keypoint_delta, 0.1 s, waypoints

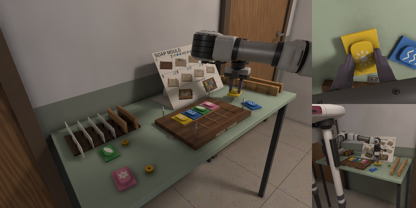R 384 391 914, 0 100 2, 80 1 -59, 33. Base. Camera 445, -3 44 90, 100 7 0

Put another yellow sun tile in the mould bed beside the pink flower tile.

R430480421503501471497499525 B500500500
